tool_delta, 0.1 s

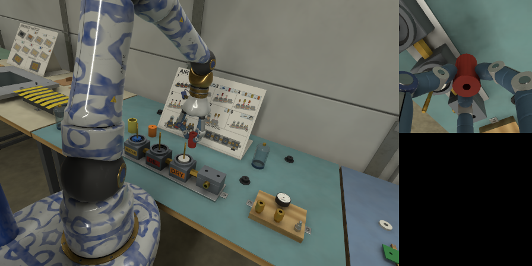R 27 380 660, 0 100 1, 100 0 2, 22, tips 0 -19 146, 18 10 146, -16 9 146. Base. Camera 510, 6 48 87, 99 -13 0

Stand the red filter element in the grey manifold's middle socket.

R497458465501499500485t500510496i486492493m514493493 B500500500
